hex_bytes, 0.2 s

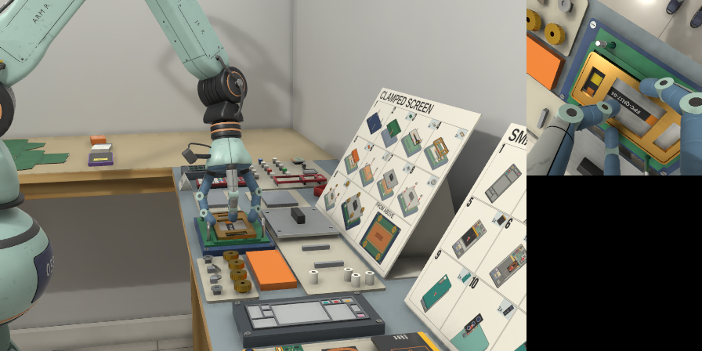R -61 364 1174, 8 94 -34, -17 35 92, 41, tips 0 -1 143, 38 18 147, -38 18 146. Base. Camera 410, 0 24 97, 100 1 0

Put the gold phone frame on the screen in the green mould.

80980D8007FB8197F7D15800800800800800800800800800800800800
